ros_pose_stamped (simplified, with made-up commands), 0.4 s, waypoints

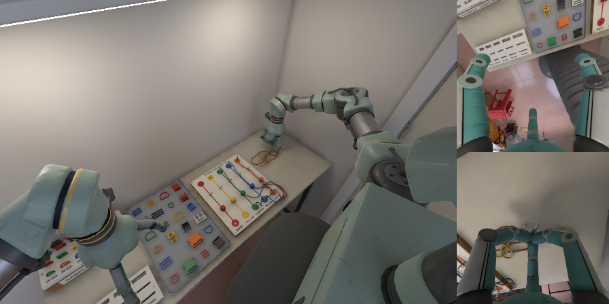R 456 -578 799, 1 0 -100, -88 -47 0, 3, tips 0 -13 133, 3 4 133, -9 5 132. L 405 171 1071, 0 0 -100, 0 -100 0, 142, tips 0 82 147, 71 -41 147, -71 -41 147. Base. Camera 159 149 1537, 43 -54 -73, -78 -62 -1
right_pose: {position: {x: 0.4555, y: -0.5781, z: 0.7987}, orientation: {x: 0.857, y: -0.515, z: 0.003, w: 0.000}}
right_gripper: {position: 0.0026}
right_thumb: {thumb_x: 0.0000, thumb_y: -0.0125, thumb_z: 0.1325}
right_index: {index_x: 0.0034, index_y: 0.0037, index_z: 0.1331}
right_middle: {middle_x: -0.0090, middle_y: 0.0051, middle_z: 0.1322}
left_pose: {position: {x: 0.4049, y: 0.1705, z: 1.0705}, orientation: {x: -1.000, y: 0.000, z: 0.001, w: 0.001}}
left_gripper: {position: 0.1421}
left_thumb: {thumb_x: 0.0000, thumb_y: 0.0820, thumb_z: 0.1466}
left_index: {index_x: 0.0711, index_y: -0.0411, index_z: 0.1465}
left_middle: {middle_x: -0.0711, middle_y: -0.0410, middle_z: 0.1465}
base: {forward: 0.0000, left: 0.0000, turn_left: 0.000}

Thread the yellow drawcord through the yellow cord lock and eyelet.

right_pose: {position: {x: 0.4435, y: -0.5601, z: 0.8951}, orientation: {x: 0.839, y: -0.542, z: 0.034, w: -0.034}}
right_gripper: {position: 0.0000}
right_thumb: {thumb_x: 0.0000, thumb_y: -0.0087, thumb_z: 0.1310}
right_index: {index_x: -0.0009, index_y: -0.0009, index_z: 0.1294}
right_middle: {middle_x: -0.0051, middle_y: 0.0030, middle_z: 0.1297}
left_pose: {position: {x: 0.4048, y: 0.1707, z: 1.0705}, orientation: {x: -1.000, y: 0.000, z: 0.002, w: 0.001}}
